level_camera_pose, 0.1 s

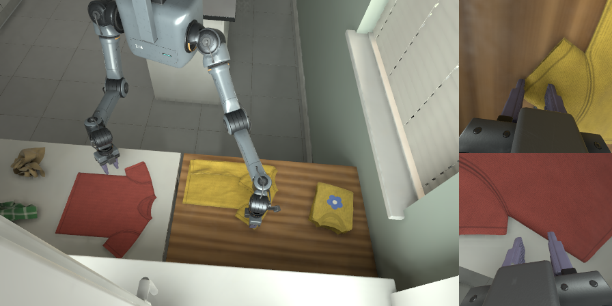R -495 1247 688, -7 99 -16, -72 -16 -68, 40. L 170 1298 460, 0 100 0, 8 0 100, 35. Base. Camera 2093, 4 84 53, 100 -5 0
R376812422493599484428484432040 L543825365500600500508500600035 B500500500

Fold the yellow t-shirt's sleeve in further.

L542826366500600500508500600025
